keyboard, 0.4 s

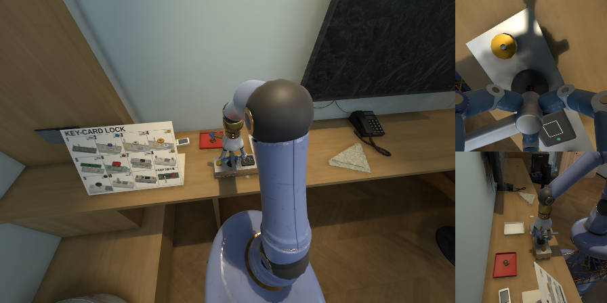R 20 598 445, 0 100 -2, 76 1 64, 18, tips 0 -18 132, 14 8 132, -14 8 132. Camera 701, 0 78 63, 100 0 0

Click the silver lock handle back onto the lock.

> f10 x15
